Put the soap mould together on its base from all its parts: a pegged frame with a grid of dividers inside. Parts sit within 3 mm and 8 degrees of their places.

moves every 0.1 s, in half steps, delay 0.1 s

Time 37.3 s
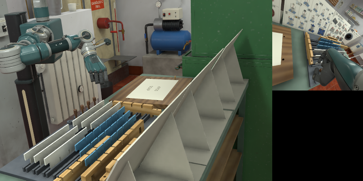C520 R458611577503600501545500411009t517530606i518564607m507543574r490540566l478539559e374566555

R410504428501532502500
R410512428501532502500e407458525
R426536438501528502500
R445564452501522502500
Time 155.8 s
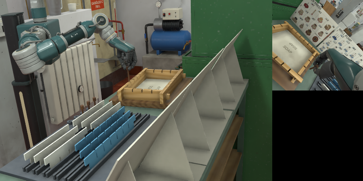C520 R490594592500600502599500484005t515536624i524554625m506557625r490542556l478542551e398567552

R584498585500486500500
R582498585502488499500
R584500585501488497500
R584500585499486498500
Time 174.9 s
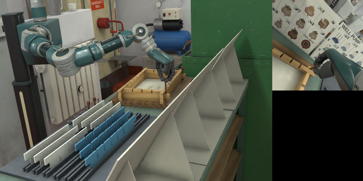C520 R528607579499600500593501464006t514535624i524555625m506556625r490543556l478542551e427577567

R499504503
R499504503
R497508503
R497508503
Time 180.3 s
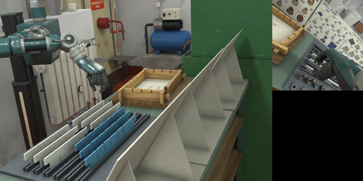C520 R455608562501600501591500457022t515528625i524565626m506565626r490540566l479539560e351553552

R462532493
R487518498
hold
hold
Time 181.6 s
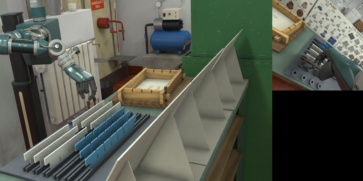C520 R445614560501600502590500457022t515528625i524565626m506565626r490540566l479539560e342548556

R500524506
R500532506497502499500
R499528504
R499518503
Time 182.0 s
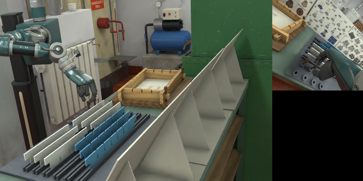C520 R445618561502600501590499456022t515528625i524565626m506565626r490540566l479539560e343549556

hold
hold
Rt500503500i500496500m500496500
Rt500506500i500494500m500494500
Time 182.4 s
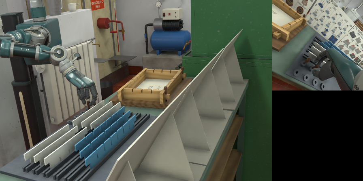C520 R445620561502600501589499455022t515528625i524565626m506565626r490540566l479539560e344549555

Ri500493500
Rt500505500i500493500m500494500
Rt500505500i500493500m500494500
Rt500505500i500493500m500499500
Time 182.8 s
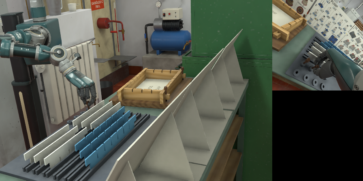C520 R445620561502600501590499455009t515534625i524557626m506559626r490540566l479539560e344549555

Rt500503499i499498499m500497498
Rt500508497i499497498m500495497r500500498l500501498
Rt501510496i499497497m500492496r500500497l501500497
Ri499497498m500493497
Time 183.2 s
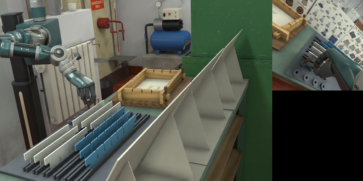C520 R445620561502600501589499455006t515535624i524554625m506558626r490540565l479539559e344549555

Rt500510497i499496499m500492497r500500497l501500497
Rr500500497
Rl500500498
Ri499497499r500500497l500500498
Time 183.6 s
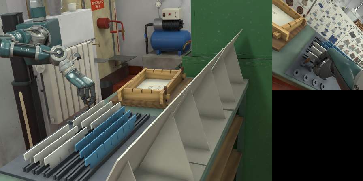C520 R445620561502600501589499455005t516536624i524553625m507558626r490540562l479539555e344549555

hold
R499496503r500501497l500501498
R499472503
R499440504
R501408508r500501498l500501499
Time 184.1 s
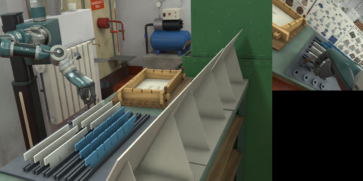C520 R445618561502600501590499456005t516535624i523553625m507558626r490541558l479540553e343549556

R505394515500498500500e490504503
R522408543500494500500
R540434573503488501500t500513496m499491496r499501499l500501499
R556464596501486502500t500514495i499496498
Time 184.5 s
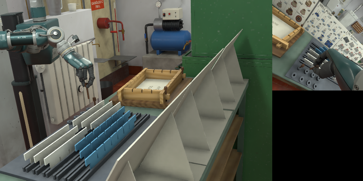C520 R446601562502600500590498456005t516535624i523553625m507558626r490541557l478541552e342549556

R562482602500484500500m499490495r500502499
R564494608500484500500t500514495
R561498607500484500500
R559500607500482500500t499509497i500498499m500492496
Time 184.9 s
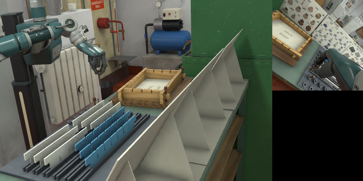C520 R459594584502600501594499467004t516536624i523553625m506558626r490543556l478542551e364559549

R557500608500482500500e635560510
R557500608500484500500i500499500
R559498607500484500500
R559498607502484499500
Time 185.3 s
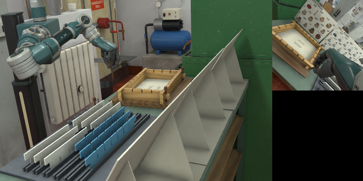C520 R471594605501600501598499479004t516536624i524553625m506558626r490543556l478542551e394573551

R557498606502482499500
R557500606500482500500
R557500606500482500500
R557500606500484500500e592502572
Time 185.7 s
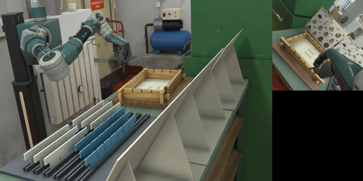C520 R483594626501600502600499491004t516536624i524553625m506558626r490543556l478542551e419579562

R557498606499484498500
R557498606499484498500t499511496i499497499m499490495
R557502606502482499500t499513496
R558510603501482497500m499489495
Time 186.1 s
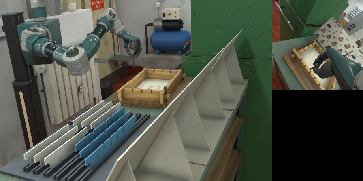C520 R495594648500600501600499502004t516536624i524553625m506558626r490543556l478542551e437579578

R554520598499484498500
R539534576499488498500
R523542547
R508532518502498499500
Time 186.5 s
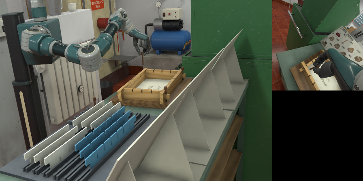C520 R506598667501600501599499514003t516537624i524553625m505558626r490543556l478542551e448581593

R502512506t499511496i499498499m501490495
Rt498508497i500499500m501491496
hold
Rt498509497
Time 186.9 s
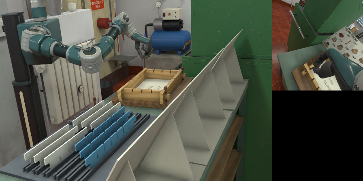C520 R507602669501600502599499515004t516536624i524553625m506558626r490543556l478542551e448583595

hold
R496498501
hold
hold
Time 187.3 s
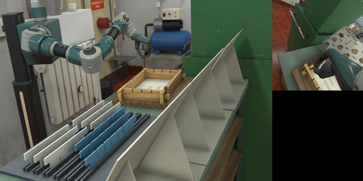C520 R507602670501600502599499515004t515536624i524552625m507558626r490543556l478542551e448583595

R497500503
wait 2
R486498509499498498500
R476500516
R481514512497498499500e496506495
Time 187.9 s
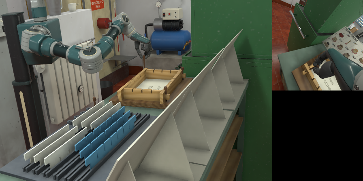C520 R506602670501600502599499515004t515536624i524552625m507558626r490543556l478542551e448583594

R492528507e494510494
R501524502
hold
R499500503
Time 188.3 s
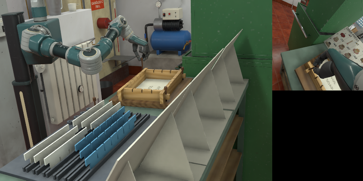C520 R504605671502600501599498516004t515536624i524552625m507558626r490543556l478542551e447584594

hold
hold
R498502501
R498506501
R499506503502500499500
